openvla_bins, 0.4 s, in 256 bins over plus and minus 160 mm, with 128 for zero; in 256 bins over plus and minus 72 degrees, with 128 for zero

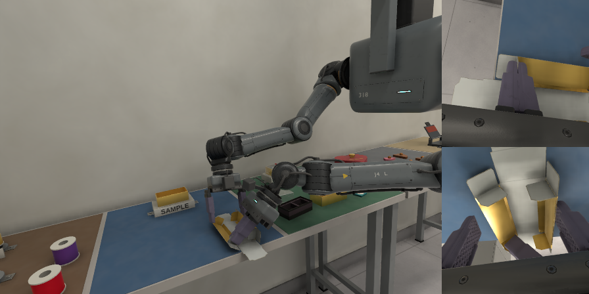R 22 206 677, 13 98 -17, 93 -6 36, 94. L 41 240 592, -63 78 -4, -32 -22 92, 0. Base. Camera 377, -10 -98 -19

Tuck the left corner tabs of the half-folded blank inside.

128 144 130 131 129 119 238 128 128 128 128 128 128 0 128 128 128
